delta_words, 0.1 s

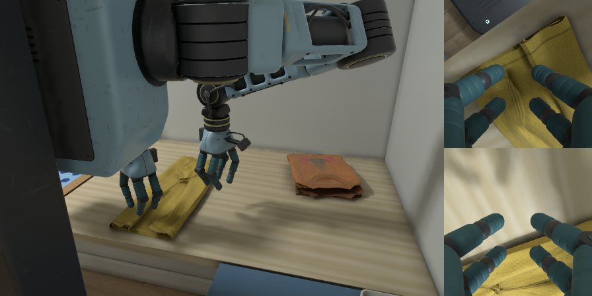R -16 371 705, 0 100 1, -64 1 -76, 23, tips 18 -20 131, 19 19 131, -19 20 131, -19 -20 131. L -192 396 642, 0 100 1, -66 0 75, 24, tips 19 20 131, 19 -20 132, -19 -20 131, -19 19 132. Base. Camera 465, -1 38 93, 100 2 0

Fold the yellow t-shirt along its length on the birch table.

R left 13 down 2 near 20 ccw 4 open 1t500500500m500500500r500500500 L left 14 up 1 away 1 cw 10t500500500i500500500m500500500r500500500 B500500500
